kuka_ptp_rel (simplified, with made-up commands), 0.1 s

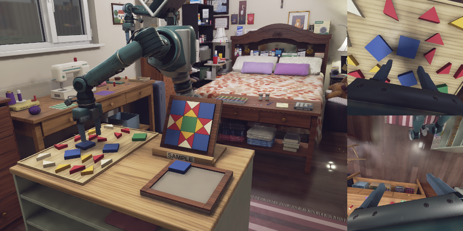R joints -8 122 32 112 -53 97 -145, 343 -330 380, 0 0 -100, 0 100 0, 110. L joints 36 102 -64 109 -89 62 -16, 292 514 64, -1 0 -100, -42 -91 0, 66. Torso joints 459. Base. Camera -173 1464 461, 13 -94 -31, -99 -13 -3

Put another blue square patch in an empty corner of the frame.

L: PTP_REL {A1 0.13, A2 -2.62, A3 0.99, A4 -1.44, A5 -1.29, A6 1.46, A7 0.89}
